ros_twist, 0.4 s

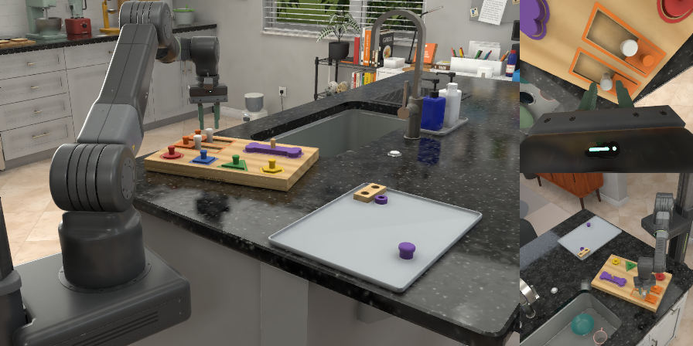R 597 489 84, 0 0 -100, -91 42 0, 33. Base. Camera -248 -881 531, 56 75 -35, 80 -60 -1

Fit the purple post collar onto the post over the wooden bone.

twist: {linear: {x: 0.027, y: -0.151, z: 0.064}, angular: {x: 0.00, y: 0.00, z: 0.16}}
gripper: {position: 0.044}
cmd_vel: {linear: {x: 0.000, y: 0.000}, angular: {z: 0.000}}
